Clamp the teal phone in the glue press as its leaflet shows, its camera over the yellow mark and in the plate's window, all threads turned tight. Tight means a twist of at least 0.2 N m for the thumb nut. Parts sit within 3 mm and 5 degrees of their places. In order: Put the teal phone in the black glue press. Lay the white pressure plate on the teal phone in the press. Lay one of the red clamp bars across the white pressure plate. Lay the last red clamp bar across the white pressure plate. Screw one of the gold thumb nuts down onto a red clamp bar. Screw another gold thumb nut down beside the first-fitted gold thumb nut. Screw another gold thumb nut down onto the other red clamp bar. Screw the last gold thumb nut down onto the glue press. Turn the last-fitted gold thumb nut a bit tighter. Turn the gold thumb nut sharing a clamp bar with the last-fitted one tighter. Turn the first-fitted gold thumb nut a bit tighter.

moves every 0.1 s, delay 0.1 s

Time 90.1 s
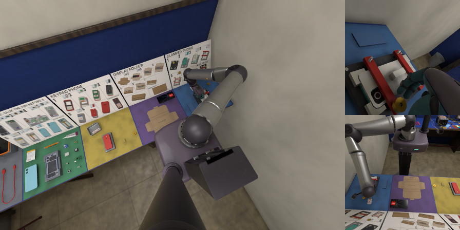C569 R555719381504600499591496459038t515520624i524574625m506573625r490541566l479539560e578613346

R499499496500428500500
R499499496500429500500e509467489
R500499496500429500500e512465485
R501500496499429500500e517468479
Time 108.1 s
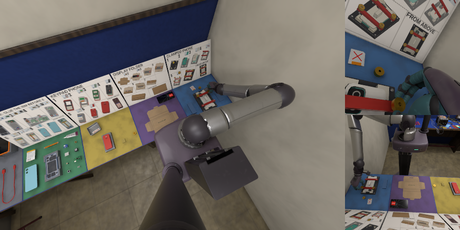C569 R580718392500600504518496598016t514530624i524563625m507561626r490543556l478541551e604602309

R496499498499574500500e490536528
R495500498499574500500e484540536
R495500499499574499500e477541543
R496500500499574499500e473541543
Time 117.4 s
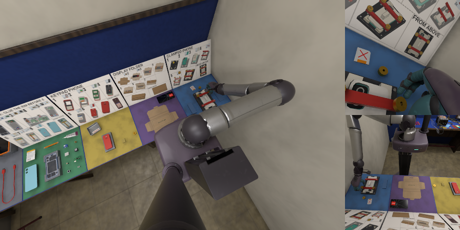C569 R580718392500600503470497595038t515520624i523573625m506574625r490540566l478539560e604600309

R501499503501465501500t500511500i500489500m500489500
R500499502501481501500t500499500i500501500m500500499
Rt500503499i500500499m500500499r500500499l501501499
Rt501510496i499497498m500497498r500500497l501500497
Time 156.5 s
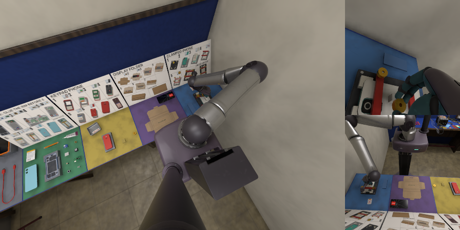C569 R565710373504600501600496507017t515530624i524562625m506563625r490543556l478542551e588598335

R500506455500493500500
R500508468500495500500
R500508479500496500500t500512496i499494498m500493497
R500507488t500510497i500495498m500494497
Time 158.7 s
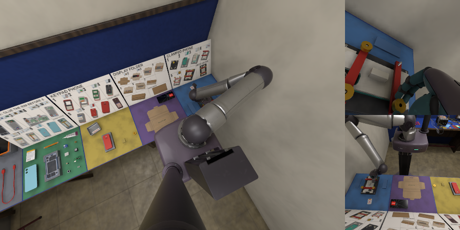C569 R565717359504600501599496515018t514529624i524562625m506563625r490543556l478542551e591601332

R498501498499512500500t502512497m499493497e499510502
R498501498499525500500
R498501499500544500500t502513497i499495499e502526500
R498501499500560500500t501515496i499493498m500492497
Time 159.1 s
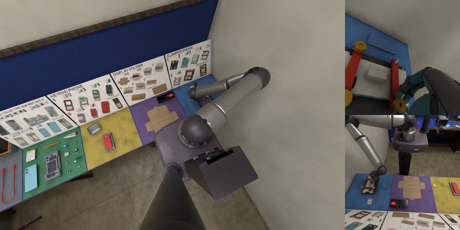C569 R565717359504600499600496491018t515530624i524562625m506563625r490543556l478542551e591605332

R499500500500570500500
R499500500500574500500e506534491
R499501500500575500500
R500501500500575500500
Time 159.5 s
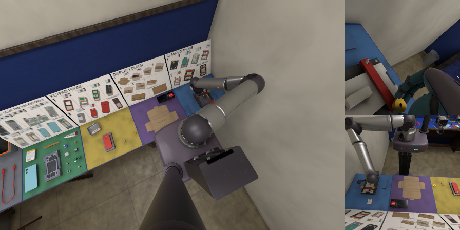C569 R566717359503600497561496421017t514530624i524562625m506563625r490543556l478542551e593616330

R500500500500575501500e515529472
R500500500500575501500
R500500500501575501500
R500500500501575500500e521521451
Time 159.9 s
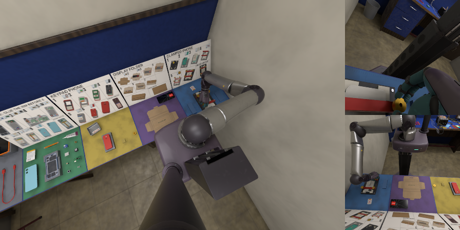C569 R566718359500600496479496402017t514530624i524562625m506563625r490543556l478542551e599625319

R500500500501575500500
R500500500501574500500
R500500500501564500500
R499501500501548501500t501511497i499495498m500493497e510511451
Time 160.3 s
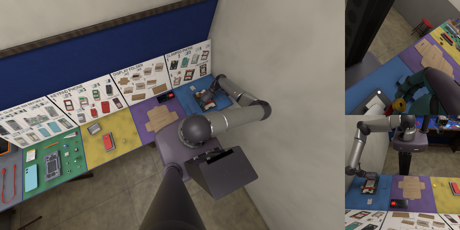C569 R566718359498600498414497450017t514530624i524562625m506563625r490543556l478542551e605629300

R499501500501519501500t500504499i500498499m500497499
R499500501500491501500t500499500i500501500m500501500
R499500502500463500500t500497500i500503500m500503500
R499500502500444500500t500496500i500505500m500505500
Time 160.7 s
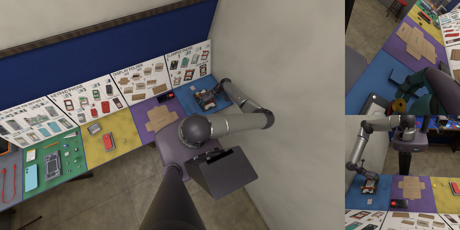C569 R566718359497600498412496453021t515528624i524564625m506565625r490543556l478542551e605630299

R498500501500434500500t500490500i500511500m500510500r500500503l501498502e482488559
R498499500500430500500t500493500i499510500m500508500r500499503l500499503
R498499500499429499500i499505500m500504500r500498507l500498506
R498499500499429499500r500499504l500500504e479482545
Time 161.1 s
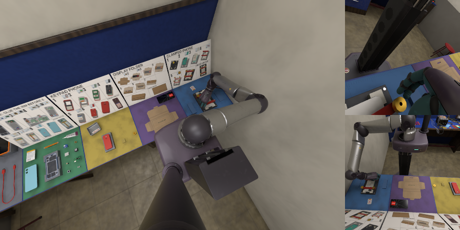C569 R565718359499600497471497404039t514520624i524575625m506574625r490541560l478540555e600625317

R498499499499429499500t501500500
R498499499500429500500r500500502l501500502
R498498498500429500500l500500502e487476523
R498498498500429500500r500500502
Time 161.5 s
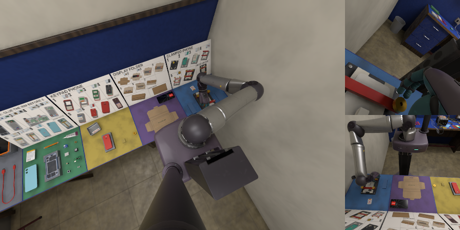C569 R565718359502600497551496414039t515520624i523574625m506574625r490541564l478540558e594618328

R498499498500429500500r500500502l500500501
R498499497500429500500e493470509
R497499497500430500500r500499501l501499501
R498499496500430500500e498468499
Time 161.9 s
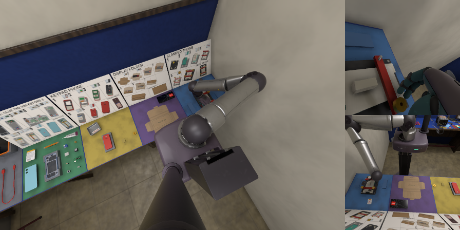C569 R565718359503600499598497480039t515520624i523574625m506574625r490541566l478540559e592607332

R499499496500430500500e501465494
R500499496500430500500e504465488
R501499497500431500500e507466482
R501499498500434500500t500505500i500495500m500494500
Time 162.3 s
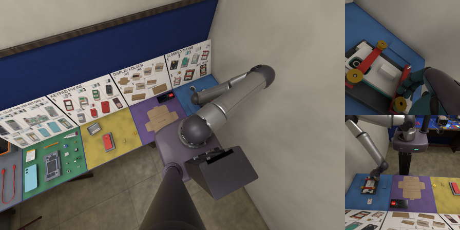C569 R565718359503600501575497566038t515520624i523574625m506574625r490540566l479539560e592596329

R501499499501445500500t500511500i500489500m500488500
R501500499501458501500t500510500i500489500m500488500e510481478
R501500500501475501500t500510500i500490500m500494499
Rt500499500i501500500m500500499
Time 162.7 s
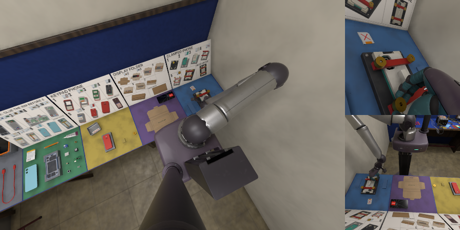C569 R565718359502600503539497592019t516529624i524563626m506564626r490540566l479539560e595589323

Rt500503499i500498499m500496498l500500499
Rt500510497i499495498m500492498r500500497l500500497
Rm500493498l501500497
Rt500511497i499494499m500493498r500500497
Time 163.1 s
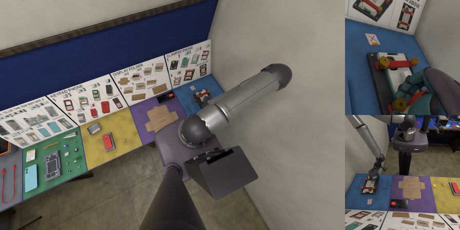C569 R565718359501600503536496593018t516530624i524563625m507563626r490540563l479539557e595588322

Rr500500497l501501497
R500499499500502500500
R500499498500510500500r500500497l500500498
R499500498500522499500r500500497l500500498e496508512
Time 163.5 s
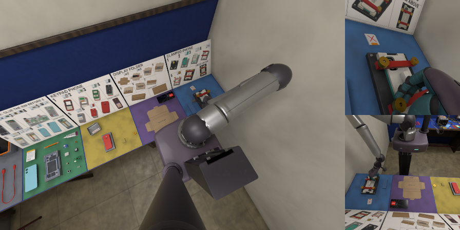C569 R565718359501600503539496592018t516530624i524562626m507563626r491540560l479540554e595589322

R498500498500539499500
R498500498499554500500e491525522
R497499498499564500500r499501498l500501498
R497499498499569500500t501513496i499495498m499492497e494534517
